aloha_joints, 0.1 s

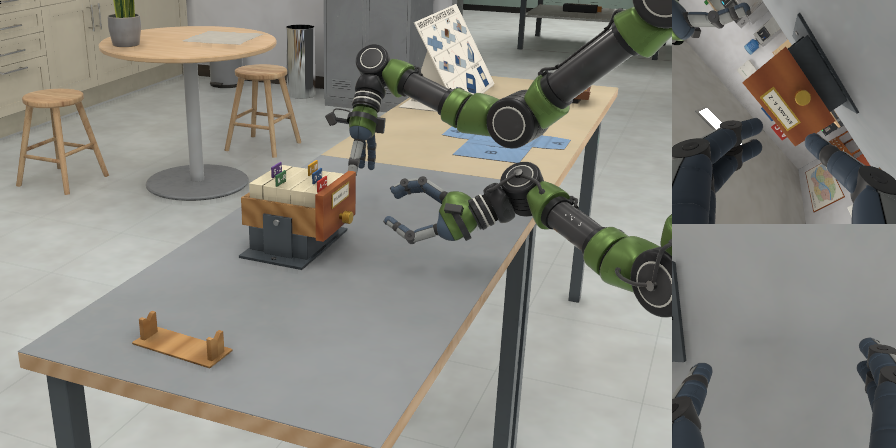R joints 31 39 68 42 -112 82, 632 -466 72, 8 -2 -100, -18 -98 0, 126, tips 0 -79 143, 12 78 145, -12 77 145. L joints -56 7 94 -56 -75 18, 546 -168 112, 94 -34 0, 23 63 -74, 40, tips 0 29 146, 12 -28 147, -12 -28 147. Torso joints 558. Base. Camera 537 1353 691, 7 -92 -37, -100 -8 0
[-0.983, 0.128, 1.644, -0.982, -1.308, 0.318, 0.32, 0.000, 0.029, 0.146, 0.012, -0.028, 0.147, -0.012, -0.028, 0.147, 0.537, 0.682, 1.185, 0.738, -1.962, 1.439, 1.00, 0.000, -0.079, 0.143, 0.012, 0.078, 0.145, -0.012, 0.077, 0.145, 0.558, 0.000, 0.000, 0.000]

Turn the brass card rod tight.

done
